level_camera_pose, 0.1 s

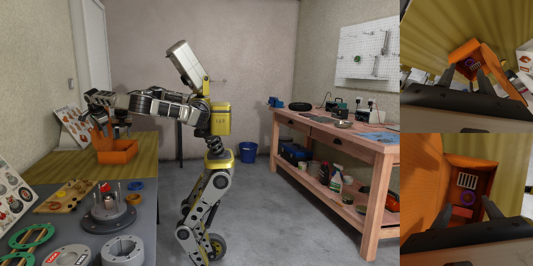R -459 379 1461, -15 95 27, 93 4 38, 69. L -492 311 1275, -2 90 44, -67 -34 65, 50. Base. Camera 514, 0 24 97, 100 1 0
R385595615485595527593504538069 L377578569498590544433466565050 B500500500

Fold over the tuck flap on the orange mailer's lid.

R383582620478597513592516535029 L371574572502586550416474548040
